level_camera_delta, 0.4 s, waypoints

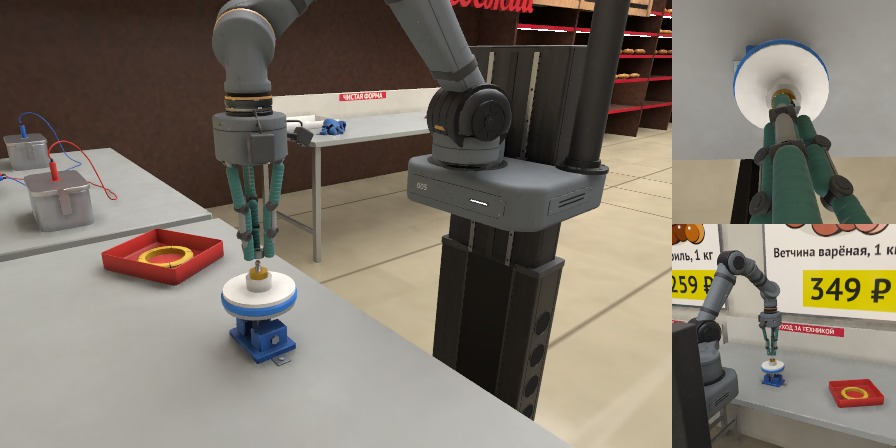R -117 277 657, 1 100 0, -99 1 14, 19. Base. Camera 444, 0 34 94, 100 -1 0

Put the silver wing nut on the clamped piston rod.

R500509500500499500497 B500501500
